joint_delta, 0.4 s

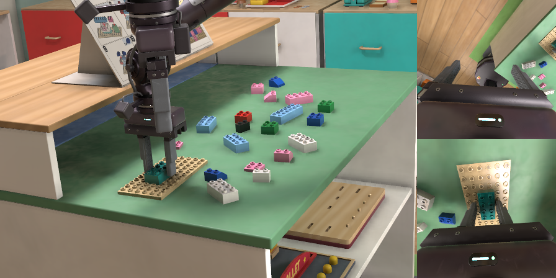R joints 83 -10 -131 32 -61 29 67, 603 -40 29, 0 0 -100, 96 -27 0, 40. L joints 126 46 -128 98 -76 22 151, 492 283 246, 0 0 -100, 26 -97 1, 110. Torso joints 717. Base. Camera 241 1167 519, 20 -92 -33, -98 -18 -8

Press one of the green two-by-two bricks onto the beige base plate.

R572589572655468439512511 L500499500500500500501500 B500500500
